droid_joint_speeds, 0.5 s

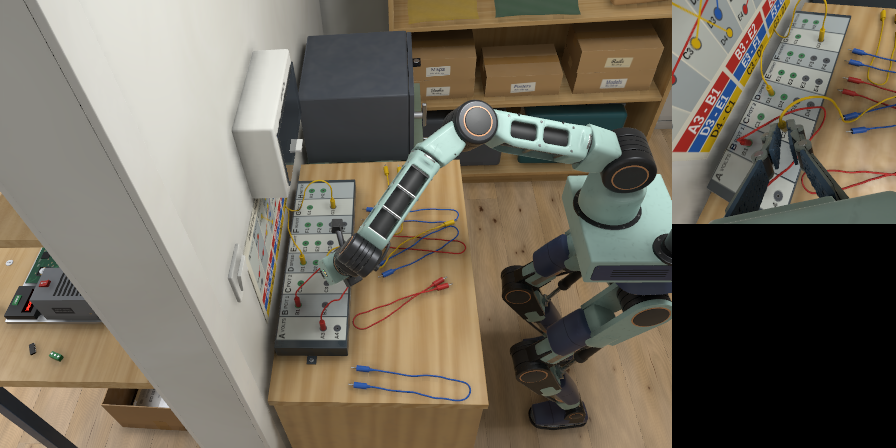R joints 2 67 57 69 92 -84 -64, 684 139 896, 33 -47 -82, -82 -57 0, 12. Torso joints 327. Base. Camera 506 942 2005, 12 -65 -75, -99 -7 -10

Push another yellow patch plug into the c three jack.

[-0.01, 0.11, -0.07, -0.02, -0.06, 0.10, 0.05, 1.00, 0.000, 0.000, 0.000, 0.000]
